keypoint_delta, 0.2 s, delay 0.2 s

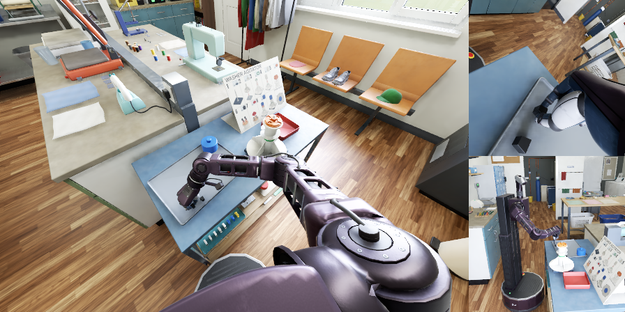R -163 592 228, -5 100 5, -68 0 -74, 2, tips 12 29 105, 13 51 106, 5 37 56, -9 34 50, -18 33 45. Base. Head -22 51. Camera 1422, 0 78 62, 100 0 0

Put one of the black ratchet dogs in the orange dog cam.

R544433536497499499499499512t501509498i501492498m500500499r500501499l500501499 B500500500
